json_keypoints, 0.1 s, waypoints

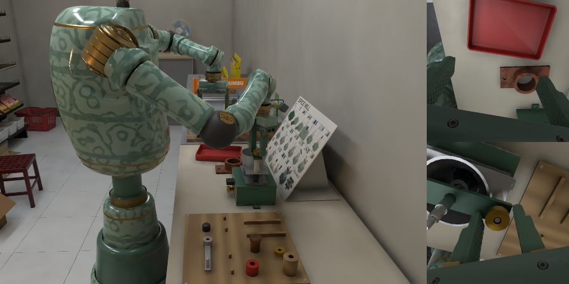R 430 -62 1009, 0 0 -100, 53 -85 0, 36. L 308 332 1040, 0 0 -100, 97 -26 0, 98. Base. Camera 242 -1132 1431, 4 94 -34, 100 -4 0
{"right": {"points": [430.4, -61.9, 1129.2, 415.2, -38.3, 1009.2, 444.9, -85.9, 1009.2]}, "left": {"points": [307.5, 332.1, 1160.3, 364.7, 317.1, 1040.3, 250.4, 347.3, 1040.3]}, "base": [0.0, 0.0, 0.000]}

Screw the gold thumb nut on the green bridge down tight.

{"right": {"points": [430.0, -62.1, 1128.8, 402.4, -56.6, 1008.9, 457.1, -68.7, 1008.8]}, "left": {"points": [307.7, 331.1, 1160.0, 365.0, 316.9, 1040.0, 250.7, 346.9, 1040.1]}}
